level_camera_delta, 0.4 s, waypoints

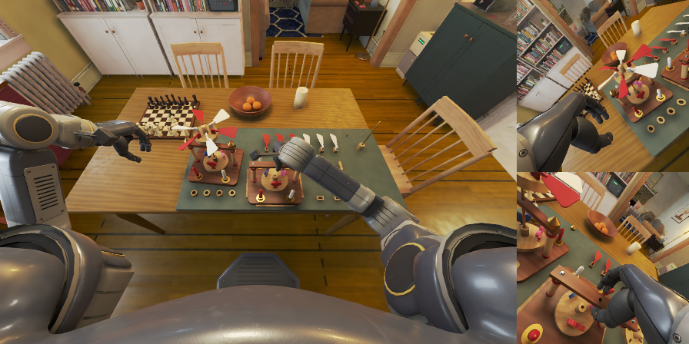R 73 538 375, -1 100 2, -2 -2 100, 34, tips 16 22 125, 24 71 126, 6 70 125, -10 40 62, -22 39 56. L -340 395 310, 0 100 0, -17 0 -99, 23, tips 15 -27 125, 24 -66 125, 6 -66 125, -10 -40 66, -21 -39 59. Base. Head 0 58. Camera 712, 0 85 53, 100 0 0

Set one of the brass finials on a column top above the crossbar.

R500496500500500500501i500500500m500500500r500500503l501500504 L500500500500500500501t500500500i500500500m500500500r500500500l500500500 B500500500
